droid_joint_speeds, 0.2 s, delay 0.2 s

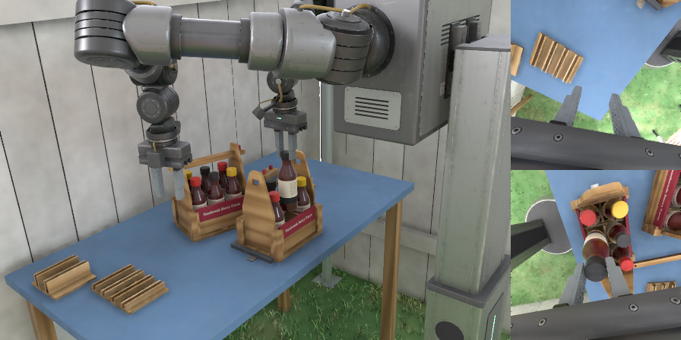R joints 99 -4 -113 110 -65 1 -67, 391 1 276, 0 0 -100, 100 0 0, 30. L joints 105 50 -124 116 -66 -1 80, 449 360 281, -1 0 -100, -95 -30 1, 42. Torso joints 926. Base. Camera -395 1000 741, 62 -69 -37, -76 -65 -5

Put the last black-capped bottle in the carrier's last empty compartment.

[-0.11, -0.03, -0.07, -0.06, 0.03, -0.10, -0.04, 1.00, 0.00, 0.00, 0.00, 0.00, 0.00, 0.00, 0.00, 0.62, 0.000, 0.000, 0.000, 0.00]
